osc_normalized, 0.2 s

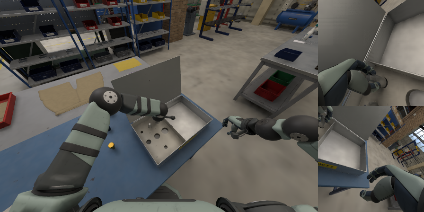R 401 -349 199, 1 0 -100, 100 -1 1, 31, tips 12 17 105, 20 61 105, 6 61 105, -8 34 55. L 552 8 74, 0 0 -100, -98 -19 0, 20, tips 12 -23 104, 20 -54 105, 5 -57 105, -8 -36 47. Base. Head 0 49. Camera 133 -3 684, 66 0 -75, 0 -100 0

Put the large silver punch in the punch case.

[0.000, 0.000, 0.000, 0.000, 0.000, 0.000, 0.22, 0.000, 0.000, 0.000, 0.000, 0.000, 0.000, 0.000, 0.000, 0.000, 0.000, 0.000, 0.000, -0.001, -0.002, -0.028, 0.001, 0.002, 0.013, 0.86, 0.000, 0.000, 0.000, 0.000, 0.000, 0.000, 0.000, 0.000, 0.000, 0.000, 0.000, 0.000, 0.000, 0.000, 0.000, 0.000, 0.000]
